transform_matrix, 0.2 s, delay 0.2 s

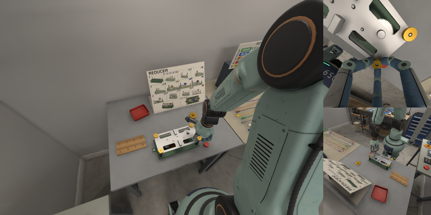R 326 -63 87, 0 0 -100, 36 -93 0, 19, tips 0 -18 146, 15 9 146, -15 10 146. Base. Camera 46 197 715, 64 -11 -76, -17 -99 0
matrix: 0.933 0.361 -0.005 0.326 0.361 -0.933 0.001 -0.063 -0.004 -0.003 -1.000 0.087; gripper: 0.019; thumb: 0.000 -0.018 0.146; index: 0.015 0.009 0.146; middle: -0.015 0.010 0.146
base: 0.000 0.000 0.000

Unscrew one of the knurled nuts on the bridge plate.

matrix: 0.243 0.970 -0.002 0.325 0.970 -0.243 -0.003 -0.063 -0.003 -0.001 -1.000 0.087; gripper: 0.004; thumb: 0.000 -0.005 0.140; index: 0.002 0.000 0.138; middle: -0.001 -0.001 0.138
